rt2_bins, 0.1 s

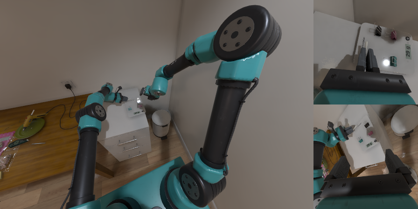R 556 -198 990, 61 16 -78, -34 -83 -44, 94. L 818 -52 767, 0 -81 -58, -100 1 -1, 6. Camera 41 -32 1499, 60 -27 -75, -41 -91 0

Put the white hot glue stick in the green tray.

0 128 128 128 128 128 128 0 133 134 130 121 131 140 254
